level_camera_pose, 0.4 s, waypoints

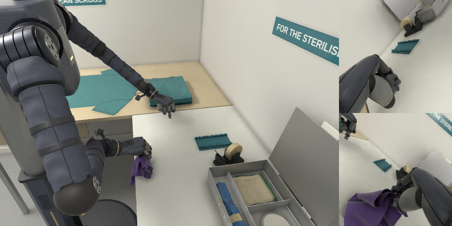R -107 666 683, 42 89 19, 81 -46 36, 1, tips 15 34 125, 22 51 126, 4 50 126, -13 47 122, -28 49 109. L -7 704 1014, 31 94 -15, -85 34 40, 0, tips 21 -45 81, 17 -48 125, 6 -44 74, -10 -40 67, -22 -39 60. Base. Camera 1611, -1 56 83, 100 1 0
R473666421542589519581454536001t500500500i500500500m500500500r500500500l500500500 L498676504531594485415534540000t500500500i500500500m500500500r500500500l500500500 B500500500

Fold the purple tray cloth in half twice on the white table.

R470669420545587519580451535000t501513496i499492497m501496498 Lm500500501
